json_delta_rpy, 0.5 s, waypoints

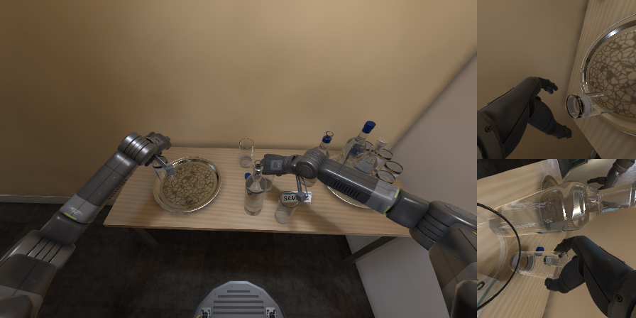R 531 -122 125, 56 -5 -83, 9 100 0, 58, tips 15 12 124, 23 85 126, 6 85 125, -10 40 65, -22 39 58. L 561 319 193, 25 52 -81, -91 42 -1, 90, tips 15 6 124, 24 -99 125, 7 -99 125, -10 -40 66, -22 -39 60. Base. Head 0 47. Camera 76 0 698, 67 0 -74, 0 -100 0

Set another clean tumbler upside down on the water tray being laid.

{"right": {"position": {"x": 0.1, "y": 0.1, "z": 4.9}, "grip": 0.43, "thumb": {"thumb_x": 4.1, "thumb_y": 47.4, "thumb_z": -16.0}, "index": {"index_x": -0.8, "index_y": -24.2, "index_z": -3.9}, "middle": {"middle_x": -0.5, "middle_y": -27.7, "middle_z": -8.0}, "ring": {"ring_x": 0.1, "ring_y": -0.1, "ring_z": -5.8}, "little": {"little_x": 0.7, "little_y": 0.5, "little_z": -4.6}}, "left": {"position": {"x": -0.8, "y": -3.5, "z": 5.6}, "rotation": {"roll": -1.8, "pitch": -0.4, "yaw": -0.5}, "thumb": {"thumb_x": 0.1, "thumb_y": 0.0, "thumb_z": 0.0}, "index": {"index_x": -0.1, "index_y": 0.3, "index_z": 0.0}, "middle": {"middle_x": 0.0, "middle_y": -0.3, "middle_z": 0.0}, "ring": {"ring_x": -0.1, "ring_y": 0.0, "ring_z": 0.1}, "little": {"little_x": 0.3, "little_y": 0.0, "little_z": 0.1}}, "base": {"forward": 0.0, "left": -0.2, "turn_left": 0.0}, "head": {"pan": 0.1, "tilt": 0.0}}
